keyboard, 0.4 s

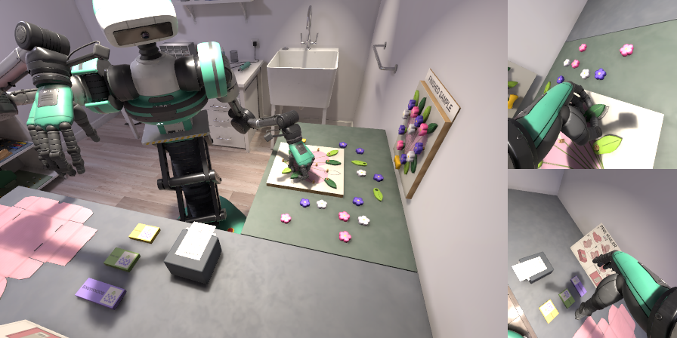R -380 277 408, 0 100 0, 19 0 -98, 96, tips 15 -12 123, 21 106 124, 4 106 125, -13 107 122, -28 104 102. L 127 628 682, -6 100 7, -55 -9 83, 12, tips 17 -28 107, 18 -65 108, 7 -44 66, -10 -41 59, -21 -41 53. Base. Camera 667, -4 65 76, 100 7 0

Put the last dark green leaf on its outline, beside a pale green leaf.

L> d2 f8 x12
